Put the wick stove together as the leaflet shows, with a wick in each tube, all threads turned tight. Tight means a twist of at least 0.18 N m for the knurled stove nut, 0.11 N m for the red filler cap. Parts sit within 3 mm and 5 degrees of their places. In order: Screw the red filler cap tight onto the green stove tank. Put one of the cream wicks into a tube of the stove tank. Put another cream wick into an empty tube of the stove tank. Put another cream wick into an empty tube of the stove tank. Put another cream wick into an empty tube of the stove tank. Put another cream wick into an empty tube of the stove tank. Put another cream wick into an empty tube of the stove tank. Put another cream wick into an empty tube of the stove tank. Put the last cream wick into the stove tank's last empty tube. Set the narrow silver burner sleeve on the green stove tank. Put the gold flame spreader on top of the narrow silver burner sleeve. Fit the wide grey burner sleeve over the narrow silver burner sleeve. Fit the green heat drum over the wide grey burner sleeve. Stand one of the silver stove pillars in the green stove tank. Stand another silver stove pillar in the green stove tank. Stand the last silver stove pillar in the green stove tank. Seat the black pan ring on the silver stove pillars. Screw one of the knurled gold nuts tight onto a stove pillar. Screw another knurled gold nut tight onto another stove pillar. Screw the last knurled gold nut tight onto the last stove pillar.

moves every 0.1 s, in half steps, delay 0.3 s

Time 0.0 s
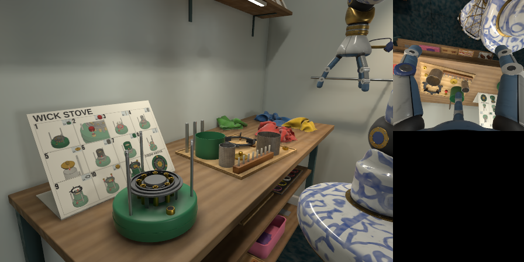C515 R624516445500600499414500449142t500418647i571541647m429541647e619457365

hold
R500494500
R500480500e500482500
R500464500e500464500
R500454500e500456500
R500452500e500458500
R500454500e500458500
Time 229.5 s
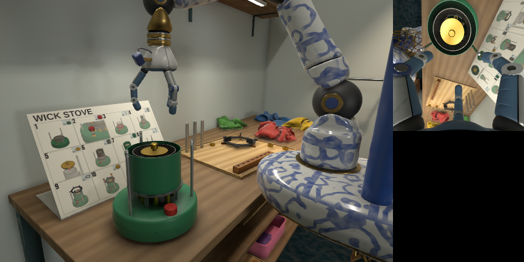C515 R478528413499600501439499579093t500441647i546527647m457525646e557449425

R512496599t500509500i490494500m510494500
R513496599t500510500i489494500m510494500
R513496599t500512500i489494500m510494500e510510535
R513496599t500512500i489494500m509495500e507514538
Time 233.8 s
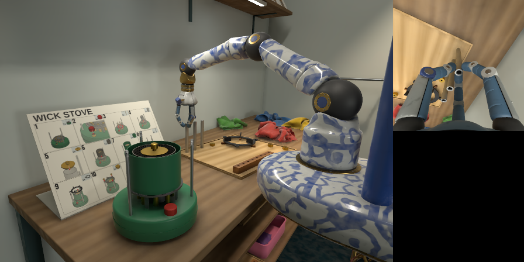C515 R492566517500600500439500579013t500486647i513508647m488507648e555486470

R500496500i487493493m514492492
R500482500
R500464500i488493493
R500450500
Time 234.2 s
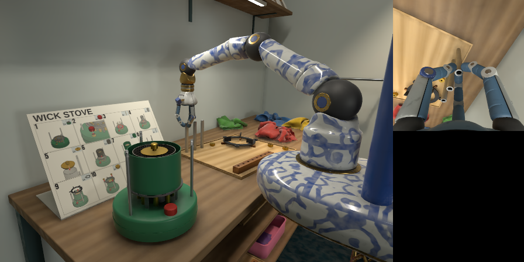C515 R492566517500600500439501579010t500487646i512507646m489506646e555486470

R500444496
R496444476500494500500
R491448452500488500500
R487452427500484500500
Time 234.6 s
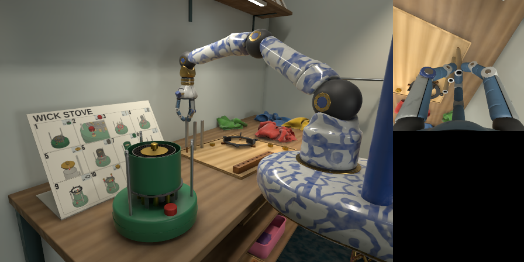C515 R492557517500600500439500579010t500487646i512507646m489506646e555482468

R482454410500482500500
R479456400500482500500e512452462
R481460397499482498500e509460466
R481462397497480499500
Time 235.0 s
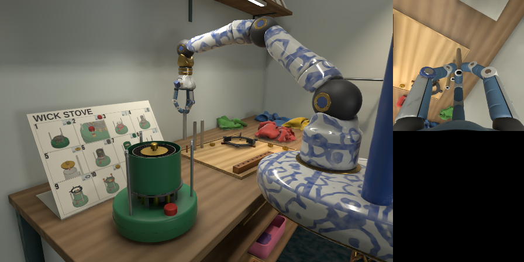C515 R489546502500600501430499572010t500487646i512507646m489506646e558471461

R480462396497480499500
R479464394497480499500
R479464394498480501500
R480466396498482501500
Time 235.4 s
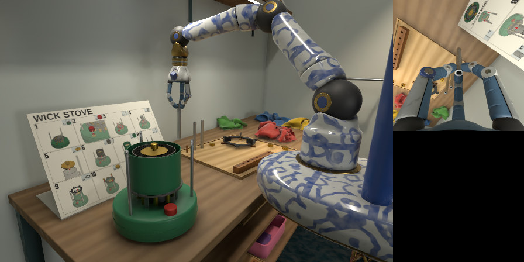C515 R484538480500600501421500561010t500487646i512507646m489506646e560462452

R481466397499482498500
R480468396499480498500
R479468394498480501500e489488470
R482466395498482501500e488492472
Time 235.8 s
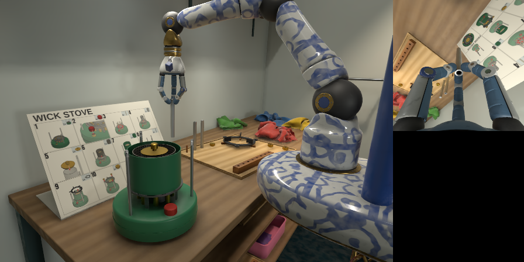C515 R480531458500600501413500549010t500487646i512507646m489506646e559456443

R482468397499482498500
R480470396500480500500
R479470394498480501500
R480468396498482501500
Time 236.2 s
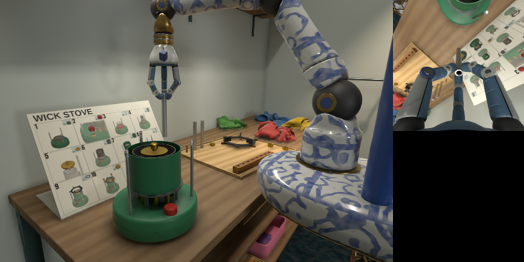C515 R475524435501600501407500536010t500487646i512507646m489506646e556454436

R481470397499480498500i487494493
R481472397499480498500
R480474396498482501500e460514467
R480474396498482501500e457518464
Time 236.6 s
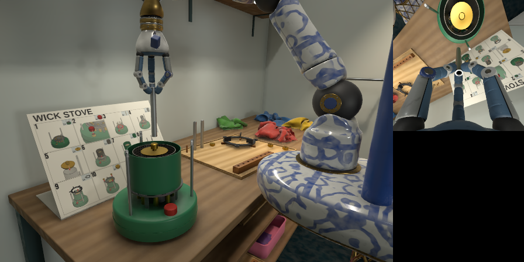C515 R470517412501600501402500522010t500487646i512507646m489506646e550455428

R480474396498480501500e455522456
R482480401500482500500e457524451
R485488413500484500500
R489500437498488501500
